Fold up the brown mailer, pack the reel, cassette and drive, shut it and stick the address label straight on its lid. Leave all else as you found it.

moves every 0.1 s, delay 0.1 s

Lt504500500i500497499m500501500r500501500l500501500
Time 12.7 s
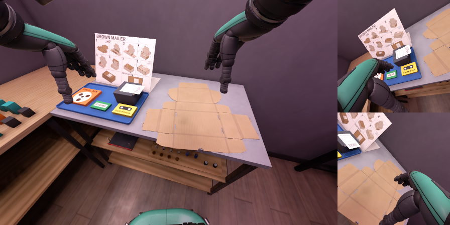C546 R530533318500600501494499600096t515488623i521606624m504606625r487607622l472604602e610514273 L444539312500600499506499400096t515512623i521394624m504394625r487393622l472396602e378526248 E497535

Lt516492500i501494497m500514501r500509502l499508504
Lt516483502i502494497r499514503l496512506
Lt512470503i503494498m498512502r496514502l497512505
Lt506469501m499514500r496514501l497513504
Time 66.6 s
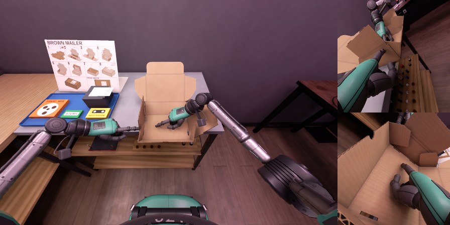C549 R509623333499600500400499504000t537583586i529645595m504535574r491533567l479534562e581587268 L442617310519598510412521458000t537417586i531352590m506465572r491467567l480466562e391580219 E500541

Ri495491510m503504499 L480516480501492498500i496504507
Ri495491510m503501497 L480507470499494502500i491505507
Ri497491509m503498496 L478494460497497505500i494503504
Ri499493508m502495497 L478479464496504508500i499498497
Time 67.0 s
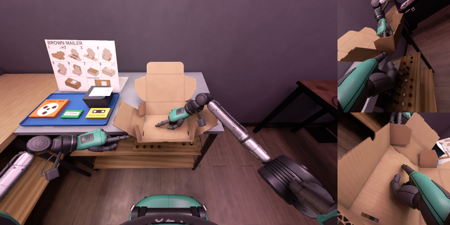C549 R509623333499600500400499503000t537583586i525645596m507539572r491533567l479534562e581587268 L434621299520597513417524450000t537417586i526358600m506465572r491467567l480466562e395580204 E500541

Ri501494507m499494498 L481468476495511509500i502496495
Ri503493507m497495498 L486458493495516510500
Ri505496505m497496501 L491451505495517510500i501496495
Ri506496504m497500504 L497446513495515510500i501496495
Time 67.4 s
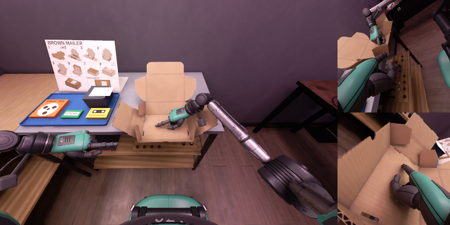C549 R509623333499600500400499503000t537583586i527645595m505532570r491533567l479534562e581587268 L426604291508600504407509466000t537417586i527356597m506465572r491467567l480466562e387569203 E500541

Rt498499499m498504505 L501446515496513509500i500497496
Rt498496502i505501499m499506502 L502462511498509506500i500499499
Rt499499499i503503495m501506502 L501483505i500501501
Ri501504495m503506502
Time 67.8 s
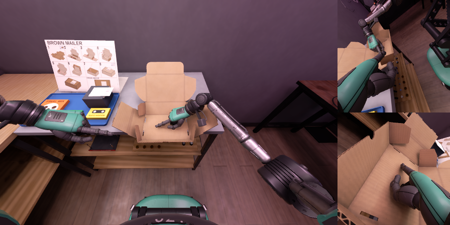C549 R509623333499600500400499504000t535582586i529646594m503535572r491533567l479534562e581587268 L426589295499600501402499478000t537417586i527354594m506465572r491467567l480466562e379560216 E500541

Rt498501497i498504495 Li500500499
Rt498501497i495504495m502503504 Li500497496
Rt500501500i497499502m502500505
Rt502500502i499497505m501498503 L500501502
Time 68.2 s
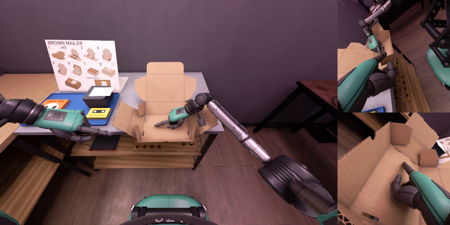C549 R509623333500600501400500504000t533583583i527650589m507539572r491533567l479534562e581587268 L426588295499600501402500478000t537417586i527355596m506465572r491467567l480466562e378559217 E500541

Rt502500502i500495506m499496501 L499501502i500499499
Rt502500501m497495499
Ri500496505m497496498
Rt501500501i499492509m497498496
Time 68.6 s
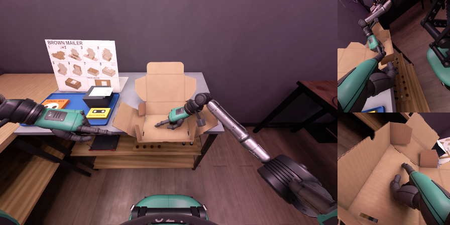C549 R509623333500600501400500503000t536583585i527646593m506533574r491533567l479534562e581587268 L426589296500600500402500478000t537417586i527354594m506465572r491467567l480466562e379559216 E500541

Rm498501496 L501500501
Ri498491511m499503498
Rt498500499i498491510m501505501 L500500501e505510503
Rt497499499m503506502 Le509520503
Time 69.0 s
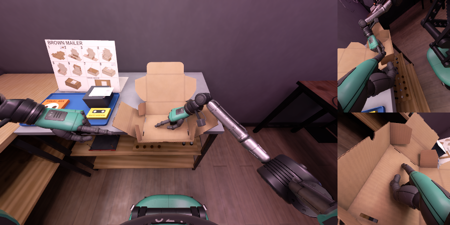C549 R509623333499600500400499503000t536583586i527646594m504534570r491533567l479534562e581587268 L426589296500600500402500478000t537417586i527354594m506465572r491467567l480466562e378559217 E500541

Rt499500499i498494507m503505503 Le512525505
Rt501500500i499492508m502503505 Le510518504
Ri500491509m501500506
Ri501491510m500499505
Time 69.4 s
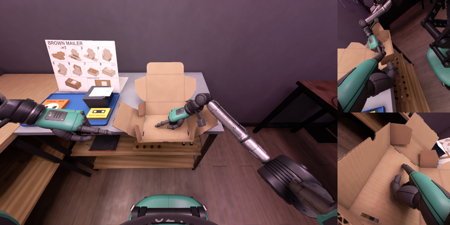C549 R509624333499600500400499503000t535583585i526645595m507539572r491533567l479534562e581587268 L426589296500600501402500478000t537417586i527354594m506465572r491467567l480466562e382568218 E500541

Rt501500501i501491510m499497502
Ri502491510m497495499
Rm497495497
Rm497497494 L509495504500501500500t494536531i496528525m499484539r498487538l498493529
Ri500491510m498500493 L525485510501502500500t478564538i494551532m498461553r496458554l493460547
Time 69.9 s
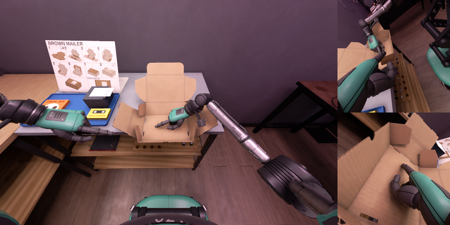C549 R509624333499600500400499503000t536582586i528645595m505533574r491533567l479534562e581587268 L426589296500600500402500478000t537417586i527354594m506465572r491467567l480466562e383568218 E500541

Ri499491510m501502496 L537478517502503501500i495547525l490457540
Rt499500499i498491510m503504500 L542478521503504501500i498529508m499473516
Rt498499499i498492508m503505502 L539482523503503500500t495516501i500515501e494477541
Ri498493508m503504504 L534486524503503499500t499504500i500513500r500498501e508503542
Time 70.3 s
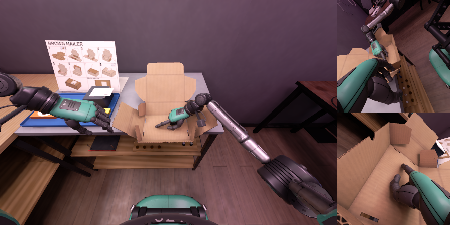C549 R509624333499600500400499503000t536583586i527645595m505535568r491533567l479534562e581587268 L439582302498600503402499482046t516477624i521405625m504427625r487427621l471426610e378559230 E500541

Rt500500499m502503506 L532489526504503499500t500504500i500513500e518520543
Rt501501500i498491509m500501508 L533492530505504500500t500498500i500512500
Ri499492508m498501507 L534495535505504500500t500496500i500501500m500501500
Rt501501501i500492508m497500505 L531500539506505500500t501485498i500502500m500504499
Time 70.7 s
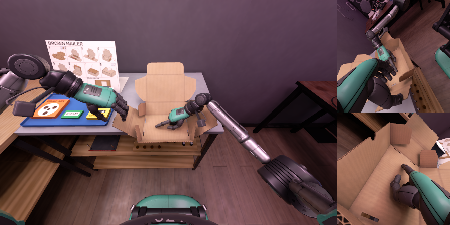C549 R509624333499600500400499503000t535582584i526645595m508538573r491533567l479534562e581587268 L452577313498600508401499487044t515483624i521421625m504425625r487425622l472423609e383562249 E500541

Rt501500501i501491510m497498502 L525507542506505500500t499500500m500501500
Rt501500501i500492509m497497499 L517515543506504500500t499503500i500505500m500499500
Rm498496495 L512521544506503500500
Ri499490510m500498493 L507526543506503500500i500502500
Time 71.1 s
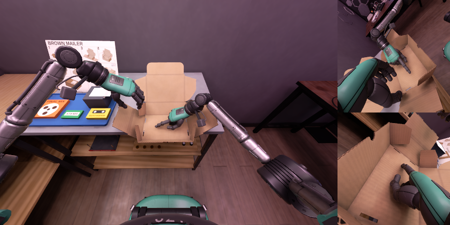C549 R509624333499600500400499503000t536583586i527645595m504535575r491533567l479534562e581587268 L463581332498599516400499494038t515479624i521425625m504427625r487425622l472423609e397568266 E500541

Rm503499492 L503527540506502500500
Ri499490510m503501495 L500518526
Rm503504499 L499508510
Rt498500499i499491510m502505504
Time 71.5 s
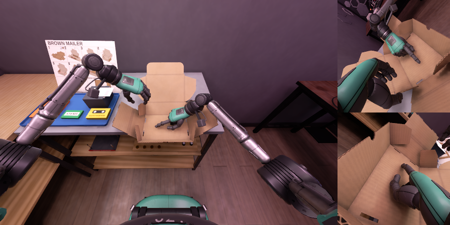C549 R509624333499600500400499503000t537583586i527645595m506534567r491533567l479534562e581587268 L465589344498598521400499496039t515480624i521426625m504426625r487425622l472423609e402569270 E500541

Rt498497501i499492509m501503506
Rt498500499m499501508
Rt501500500i500490510m497501508
Rt499501497m497501507 L500506502
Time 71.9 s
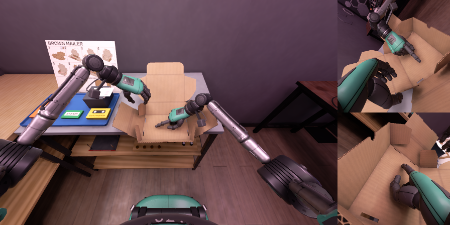C549 R509624333499600500400499503000t535582586i527645595m507537572r491533567l479534562e581587268 L464589345498598522400499496039t515480624i521426625m504426625r487425622l472423609e401570270 E500541

Rt500501499m497500505 L500515505
Rt501501501m498498501 L500522507
Rt502500501i499491509m500497497 L500525507
Rt501500501i498492508m502498493 L500525507
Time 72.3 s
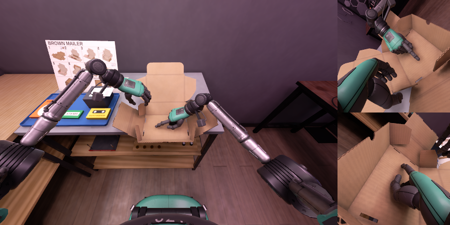C549 R509624333499600500400499503000t535583584i527644596m504536576r491533567l479534562e581587268 L464594346498598522400499496039t515480624i521426625m504426625r487425622l472423609e402571269 E500541

Rt501500501i498493508m503499492 L501525506500501500500
Ri499495507m503500493 L500519505
Ri500495506m503502496 L500510503
Rt499500499i500492509m502503501
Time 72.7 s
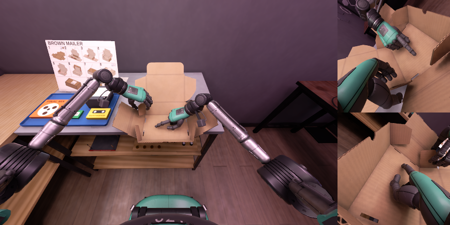C549 R509624333499600500400499503000t537583586i526645595m506534568r491533567l479534562e581587268 L465604348499598522400499497039t515480624i521426625m504426625r487425622l472423609e404574269 E500541

Rt498498500i501497504m500503506
Rt499500500i502503497m497501508
Rt501500500i502504495m497501508
Ri501503495m497502508 L500500500
